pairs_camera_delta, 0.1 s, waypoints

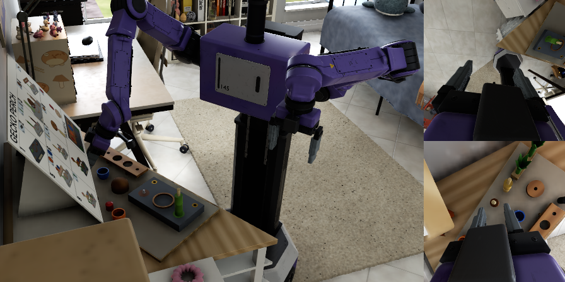R -394 66 1433, -52 74 43, -12 -56 82, 42. L 199 22 1118, -2 81 58, -86 -32 41, 94. Base. Camera 1006, 3 -83 -56

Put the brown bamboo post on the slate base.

R: position x=-31 y=+43 z=+25 rotation rx=+0.2 ry=+0.2 rz=-0.1 | L: position x=-1 y=+1 z=+0 rotation rx=+0.0 ry=+0.0 rz=-0.1 | base forward=-1 left=+0 turn_left=+0.0
